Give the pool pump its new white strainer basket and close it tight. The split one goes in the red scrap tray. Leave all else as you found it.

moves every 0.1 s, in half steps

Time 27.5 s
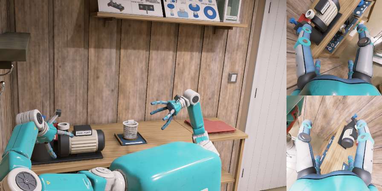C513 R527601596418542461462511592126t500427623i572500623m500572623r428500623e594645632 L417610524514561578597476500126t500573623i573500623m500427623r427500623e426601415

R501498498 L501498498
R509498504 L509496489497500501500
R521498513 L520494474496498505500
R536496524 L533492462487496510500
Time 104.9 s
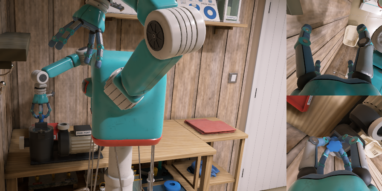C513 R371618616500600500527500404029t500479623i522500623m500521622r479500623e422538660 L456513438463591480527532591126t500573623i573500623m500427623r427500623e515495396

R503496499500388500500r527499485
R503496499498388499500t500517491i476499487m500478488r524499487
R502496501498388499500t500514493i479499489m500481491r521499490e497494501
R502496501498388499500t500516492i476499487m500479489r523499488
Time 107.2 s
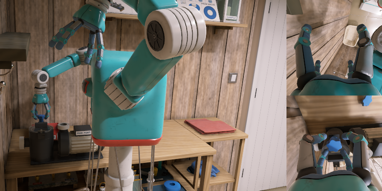C513 R371617616500600500586500449054t500466623i534500623m500534623r467500623e422538660 L457513437463591480527532591126t500573623i573500623m500427623r427500623e515495396

R500498500500620500500e499498502
R502498501500620500500
R502498501502620501500
R502498501502620501500
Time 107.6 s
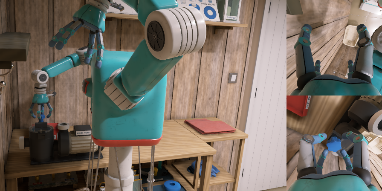C513 R371617616501600500503500400054t500466623i534500623m500534623r467500623e422538660 L457513437463591480527532591126t500573623i573500623m500427623r427500623e515495396

R500498500502622501500
R500498500500620500500
R501498498500620500500e498498499
R503498499500620500500
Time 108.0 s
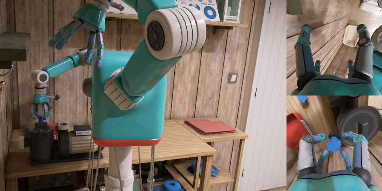C513 R371618616500600499424500435054t500466623i534500623m500534623r467500623e422539660 L457513437463591480527532591126t500573623i573500623m500427623r427500623e515495396

R502496501502620501500
R502498501502620501500
R500498500500620500500
R500498500500620500500
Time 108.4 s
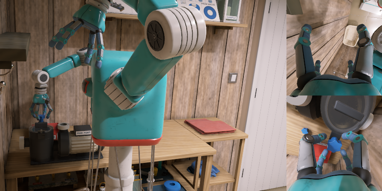C513 R371618616500600500402500519054t500466623i534500623m500534623r467500623e423539661 L457513437463591480527532591126t500573623i573500623m500427623r427500623e515495396

R500496500500620500500
R503498499500620500500e498498499
R503498499502620501500
R500498500502620501500
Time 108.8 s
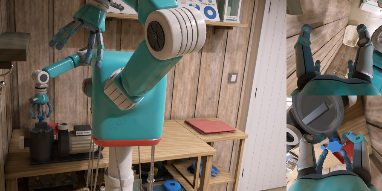C513 R371618616499600500454500589054t500466623i534500623m500534623r467500623e423539661 L457513437463591480527532591126t500573623i573500623m500427623r427500623e516495396

R500498500500620500500
R502498501500594500500
R502498501500546500500
R500496500500512500500
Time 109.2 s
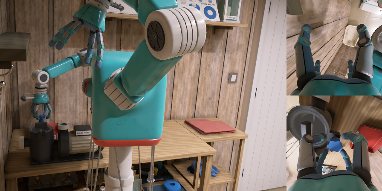C513 R371618616499600500516500599054t500466623i534500623m500534623r467500623e423540661 L457513437463591480527532591126t500573623i573500623m500427623r427500623e516495396

hold
hold
Rt500508500i491500500m500492500r508500500
Rt500512500i488500500m500489500r512500500
